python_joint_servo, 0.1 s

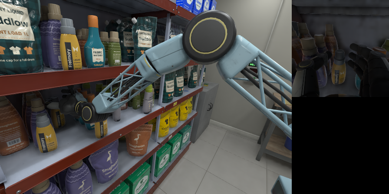R joints 2 50 11 85 11 -43 74, 1101 53 169, 100 -4 -4, -4 -100 0, 52, tips 0 -39 175, 30 37 178, 0 36 178, -30 36 178. Torso joints 543. Base. Camera 418 406 444, 44 -83 -35, -87 -49 6
arm.servo_j([0.044, 0.865, 0.197, 1.481, 0.189, -0.753, 1.289])
arm.gripper.move(0.052)
arm.move_thumb(0.000, -0.039, 0.175)
arm.move_index(0.030, 0.037, 0.178)
arm.move_middle(0.000, 0.036, 0.178)
arm.move_ring(-0.030, 0.036, 0.178)
torso.move(0.543)
base.move(0.000, 0.000, 0.000)

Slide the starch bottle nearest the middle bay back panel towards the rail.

arm.servo_j([0.039, 0.905, 0.194, 1.412, 0.196, -0.725, 1.278])
arm.gripper.move(0.049)
arm.move_thumb(0.000, -0.038, 0.175)
arm.move_index(0.030, 0.036, 0.178)
arm.move_middle(0.000, 0.035, 0.178)
arm.move_ring(-0.030, 0.035, 0.178)
